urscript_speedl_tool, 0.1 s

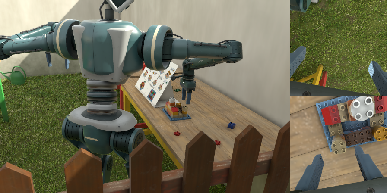R 244 542 1306, -1 100 1, -24 -1 97, 55. L -484 370 1367, 0 100 0, -93 0 36, 110. Base. Camera 653, 1 37 93, 100 -2 0

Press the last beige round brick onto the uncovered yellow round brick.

speedl(in_tool([-0.031, 0.040, -0.093, -0.10, 0.07, 1.06]), a=5) # right
rq_move(34) # right
speedl(in_tool([0.000, 0.000, 0.000, 0.00, 0.00, 0.00]), a=5) # left
rq_move(0) # left
set_base([0.000, 0.000, 0.00])
